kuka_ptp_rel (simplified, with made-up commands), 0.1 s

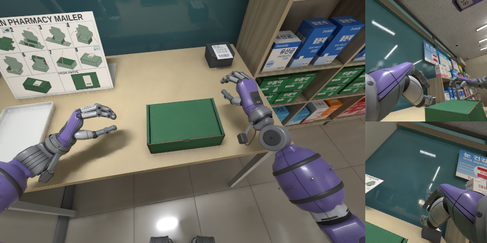R joints 20 30 -16 108 68 0 -28, 540 -141 155, 74 44 -51, 54 5 84, 19, tips 16 33 123, 21 66 124, 4 67 124, -12 69 121. L joints 13 60 -25 94 9 53 66, 407 213 141, 34 -88 -35, -53 13 -84, 22, tips 15 -29 125, 21 -65 125, 4 -66 126, -12 -66 121. Torso joints 466. Base. Head 0 56. Camera 141 0 541, 56 0 -83, 0 -100 0

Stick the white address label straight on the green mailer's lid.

R: PTP_REL {A1 4.66, A2 2.56, A3 -5.81, A4 -5.70, A5 -1.27, A6 6.36, A7 2.78}
R: GRIP(28.4)
L: PTP_REL {A1 0.09, A2 -0.03, A3 -0.05, A4 -0.01, A5 -0.04, A6 -0.07, A7 0.04}
L: GRIP(21.8)
